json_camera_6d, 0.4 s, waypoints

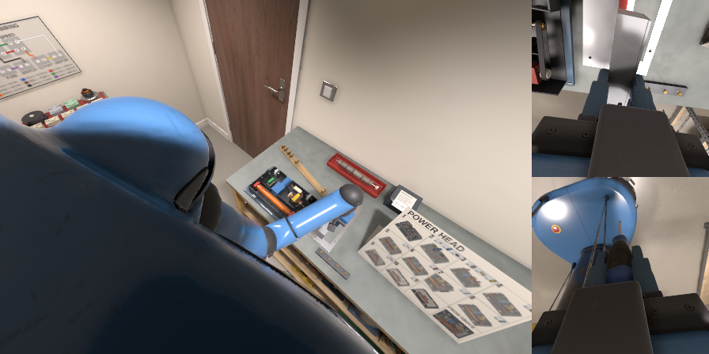R 234 642 689, 0 56 83, 66 63 -42, 30. L 272 185 797, 1 56 83, 70 59 -40, 30. Base. Head 44 56. Camera 1728, 0 -56 -83
{"right": {"position": [0.234, 0.642, 0.689], "rotation": [0.755, -0.544, 0.366, 0.656, 0.626, -0.422], "gripper": 0.030}, "left": {"position": [0.272, 0.185, 0.797], "rotation": [0.713, -0.582, 0.391, 0.701, 0.587, -0.405], "gripper": 0.030}, "base": [0.000, 0.000, 0.000], "head": [0.769, 0.975]}

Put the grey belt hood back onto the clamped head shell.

{"right": {"position": [0.234, 0.642, 0.689], "rotation": [0.755, -0.544, 0.366, 0.656, 0.626, -0.422], "gripper": 0.000}, "left": {"position": [0.196, 0.139, 0.828], "rotation": [0.713, -0.583, 0.390, 0.701, 0.590, -0.400], "gripper": 0.000}, "base": [0.000, 0.000, 0.000], "head": [0.769, 0.974]}
